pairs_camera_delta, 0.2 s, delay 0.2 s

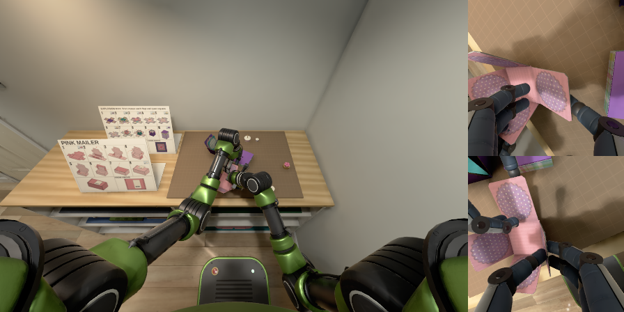R 1 141 790, -13 34 93, 88 46 -4, 0, tips 0 -6 145, 12 7 146, -12 8 147. L -13 71 862, -15 81 57, 61 -38 70, 45, tips 0 31 146, 12 -30 146, -12 -30 147. Base. Head 0 52. Camera 807, 0 -62 -79

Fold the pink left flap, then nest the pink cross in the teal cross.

R: position x=+7 y=+6 z=+29 rotation rx=-11.7 ry=-4.9 rz=+3.8 thumb thumb_x=+0 thumb_y=+10 thumb_z=-5 index index_x=+0 index_y=-8 index_z=-3 middle middle_x=+0 middle_y=-10 middle_z=-4 | L: position x=-26 y=+16 z=+5 rotation rx=+1.7 ry=+0.7 rz=-0.5 grip=+1 thumb thumb_x=+0 thumb_y=+0 thumb_z=-1 index index_x=+0 index_y=+0 index_z=+0 middle middle_x=+0 middle_y=+0 middle_z=+0 | base forward=+0 left=+0 turn_left=+0.0
